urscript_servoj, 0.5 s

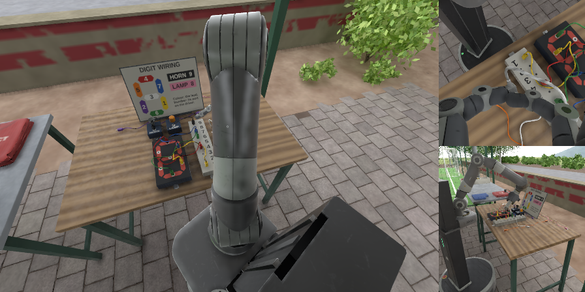R joints 34 24 -15 99 -21 109 -118, 375 -252 1014, -23 49 -84, 87 49 4, 0, tips 0 -17 160, 30 126 155, 0 2 151, -30 126 155. Torso joints 698. Base. Head -41 53. Camera -4 108 1559, 46 -39 -80, -65 -76 0
servoj([0.5851, 0.4162, -0.2628, 1.7304, -0.3680, 1.9094, -2.0628])
rq_move(255)
set_thumb([0.000, -0.017, 0.160])
set_index([0.030, 0.126, 0.155])
set_middle([0.000, 0.002, 0.151])
set_ring([-0.030, 0.126, 0.155])
set_torso([0.698])
set_base([0.000, 0.000, 0.0000])
set_head([-0.7069, 0.9234])

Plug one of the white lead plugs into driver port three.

servoj([0.6837, 0.3504, -0.4322, 1.7822, -0.1686, 1.6877, -1.7453])
set_thumb([0.000, -0.001, 0.147])
set_middle([0.000, -0.014, 0.141])
set_base([0.000, 0.000, 0.0001])
